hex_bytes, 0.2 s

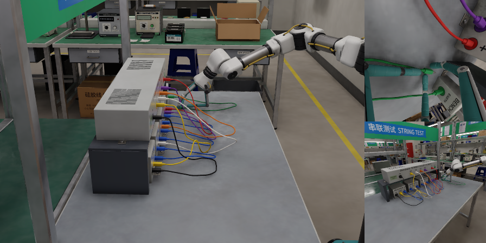R 0 674 1719, -56 82 15, -79 -58 21, 25, tips 0 -16 168, 18 9 199, -17 10 200. Base. Camera 1460, 0 40 92, 100 0 0

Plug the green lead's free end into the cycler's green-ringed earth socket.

800800800800800800F138008008007687B37CC8987A67CC800800800
